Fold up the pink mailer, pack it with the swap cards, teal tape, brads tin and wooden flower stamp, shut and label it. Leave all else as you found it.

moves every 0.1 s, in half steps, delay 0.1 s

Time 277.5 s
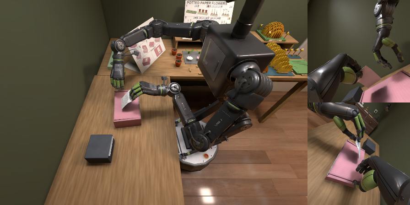C551 R458653407501600500497500400029t515525625i521569626m504569626r487570622l473572609e508602484 L475643384416553488553585508000t515457623i520446625m504447625r488452621l472449609e563660327

L478530499
L491528496
L507528499
R502498495 L517528501
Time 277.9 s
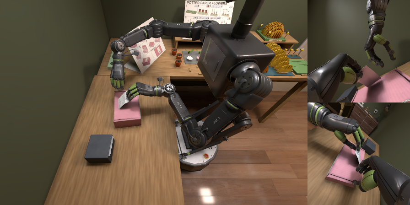C551 R458653407501600500497500400029t515525625i521569626m504569626r487570622l473572609e508602484 L470650385416553487553585508000t515457623i520447625m505447625r488453621l472449609e564661327

R503500473498496495500 L520528500
R502504446498492490500 L517530501e511504496
R501508433497492486500 L515532500
R501510433497492486500 L513528499
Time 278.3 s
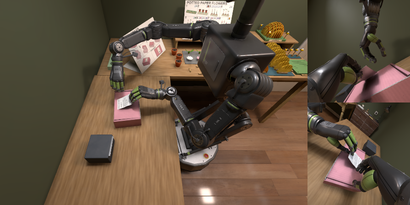C551 R458654402504600499500499400029t515525625i521569626m504569626r487570622l473572609e506603478 L474656386416553488553585508000t515457623i520447625m505447625r488453621l472449609e566662327

R502516435495492487500 L511518500
R502522440495492487500
R501530452497494488500
R500534465498494490500
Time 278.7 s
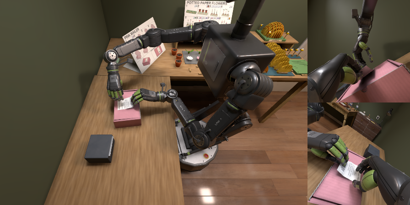C551 R458659386517598496506495400029t515525625i521569626m504569626r487570622l473572609e504608455 L475660386416553488553585508000t515457623i520447625m505447625r488453621l472449609e568663327

R500530480498496495500
R501522492499498497500
R502516501
R503514503
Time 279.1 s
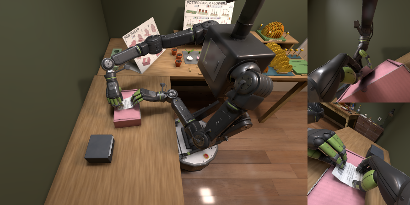C551 R458665382522598495508494401029t515525625i521569626m504569626r487570622l473572609e505610447 L475660385416553488553585508000t515457623i520447625m505447625r488453621l472449609e568663327

R503512503
R504512502
Rt499498500
Lt502486495m500508495r500501500
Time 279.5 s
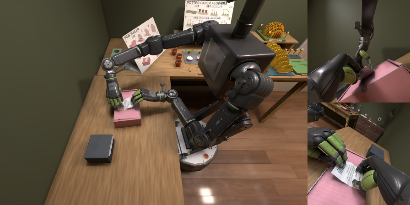C551 R458665382521598495508494401029t516525624i521569626m504569625r487570622l473572609e505610446 L475660385416553487553585508000t515457623i520447625m505447625r488453621l472449609e568663327

hold
hold
L501498498
hold
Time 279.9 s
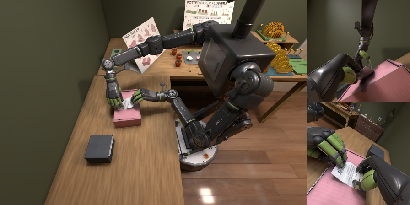C551 R458665382521598495508494401029t516525624i521569626m504569625r487570622l473572609e505610446 L475660385416553488553585508000t515458624i520447625m505448625r488454621l472449609e568663327

Rt498498501
hold
Rm499500500
hold
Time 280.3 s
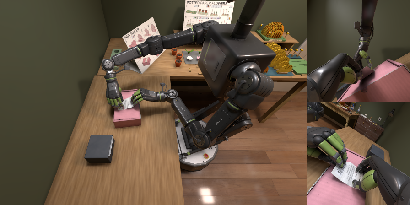C551 R458666382521598495508494401029t516525624i521569626m504569625r487570622l473572609e505610446 L475660385416553488553585508000t515458624i520447625m505447625r488454621l472449609e568663327

L502498496t501493498i500506498m500504498
Lt500499500i500499500m500501500
Lt500502500i500498500m500498500r500498500l500498500
Lt500504500i500496500m500496500r500495500l500495500
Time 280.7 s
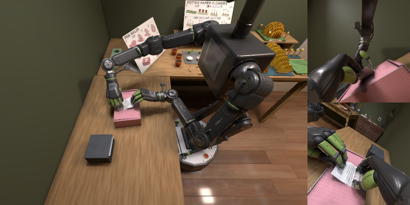C551 R458665382521598495508493401029t515525624i521569626m503569625r487570622l473572609e505610446 L475660385416553488553585508000t516458624i520447625m504447625r488454621l472449609e568663327

Rt498497500 Lt499511500i500489500m500492500r500483501l500485500
Rm501500501 Lt498515500m500488500l500486500
Lt498515500i500492501m500491500r500491500l500492500
Rt497498501m501501501 Lt497511499r500493500l500495500
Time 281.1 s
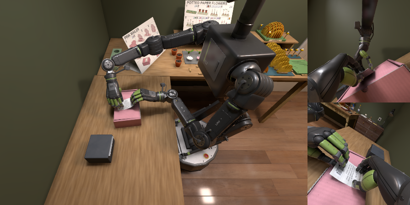C551 R458666382521598495508493401029t516524624i521569626m504569625r487570622l473572609e505610446 L475660385416553488553585508015t517468624i520437625m504438625r488440622l472436609e568663326

hold
Lt497503500
Rt496497500 Lt497501500
Lt497499500
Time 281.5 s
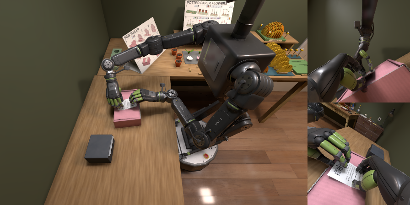C551 R458665382521598495508493401029t516525625i521569626m504569625r487570622l473572609e505610446 L475660385416553487553585508029t516478624i520434626m504434625r488433622l472432609e568663326

Rm499501500 L510494502t497498500
Rt496497500 L521490503t497497500
Rm499502501 L531486505t497497500
Rt495497500 L534484506t498497500
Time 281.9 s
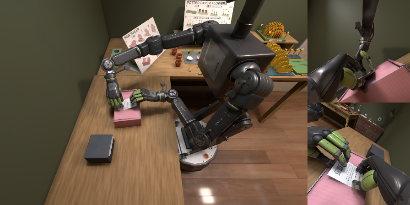C551 R458666382522598495508493401029t517524624i521569626m504569625r487570622l473572609e505610446 L477659385416553487553585508027t514476624i520434626m504434625r488433622l472431609e569663326

Rt494497501m500502501 L534482508
L535482509500500500500t498497500
L528486506t500498500
Rt495496500 Lt502499500
